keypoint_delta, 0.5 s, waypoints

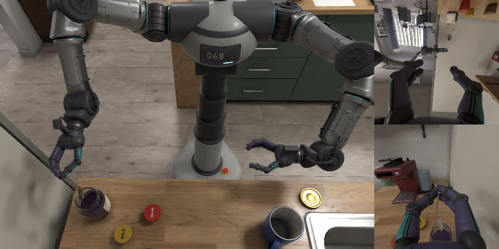R -269 477 212, -3 9 -100, -100 0 3, 0, tips 0 -3 96, 8 5 97, -8 5 97. L 144 553 286, -100 4 3, -3 0 -100, 39, tips 0 26 96, 8 -25 97, -8 -25 97. Camera 1629, -2 82 57, 100 3 0

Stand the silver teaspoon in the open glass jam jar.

R501547495504514501495514501t500515491i500488494m500487493 L500500500500500496500500505t500500500i500500500m500500500
